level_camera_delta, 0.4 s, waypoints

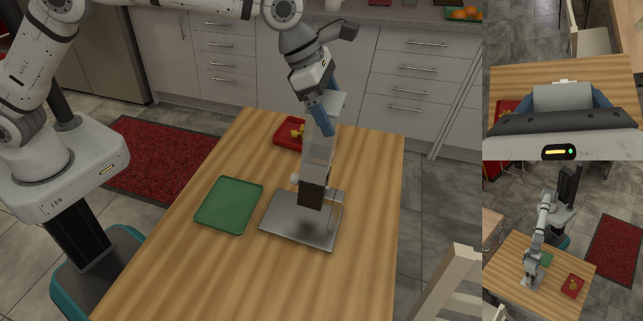R 163 355 512, 45 87 -20, -40 0 -92, 90. Camera 707, -4 67 74, 100 5 0

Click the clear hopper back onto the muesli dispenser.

R500506498500500501494
